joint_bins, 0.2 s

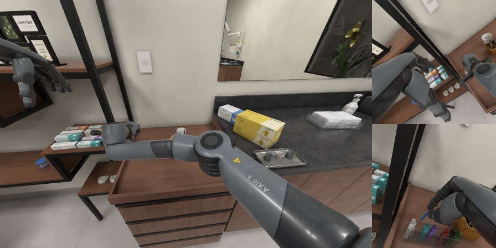R joints 94 1 -89 57 39 -70 111, 690 217 962, 36 15 -92, 91 -28 31, 0, tips 16 38 123, 24 50 124, 6 44 67, -13 40 60. L joints 71 92 -24 109 93 -96 38, 519 331 1252, 0 0 -100, -100 0 0, 96, tips 17 13 122, 29 -106 123, 6 -107 125, -18 -107 121. Torso joints 585. Camera 139 -10 1362, 85 -10 -53, -11 -99 0

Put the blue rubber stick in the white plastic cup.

132 130 131 130 132 126 125 0 128 128 128 128 128 128 128 128 128 128 128 128 129 127 128 127 128 127 128 255 128 128 128 128 128 128 128 128 128 128 128 128 127
